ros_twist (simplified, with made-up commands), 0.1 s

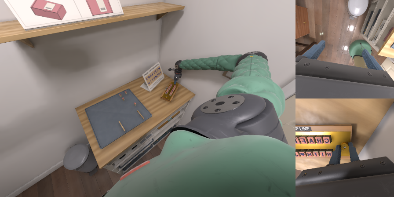R 602 -816 49, 0 0 -100, 57 -82 0, 24. L 522 505 285, 0 0 -100, 0 -100 0, 110. Base. Head -38 49. Camera 119 -50 782, 51 -40 -76, -62 -78 0

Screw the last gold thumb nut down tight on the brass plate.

right_twist: {linear: {x: 0.000, y: 0.000, z: 0.000}, angular: {x: 0.00, y: 0.00, z: 0.00}}
right_gripper: {position: 0.018}
left_twist: {linear: {x: 0.000, y: 0.000, z: 0.000}, angular: {x: 0.00, y: 0.00, z: 0.00}}
left_gripper: {position: 0.110}
cmd_vel: {linear: {x: 0.000, y: 0.000}, angular: {z: 0.00}}
head: {pan: 0.00, tilt: 0.00}
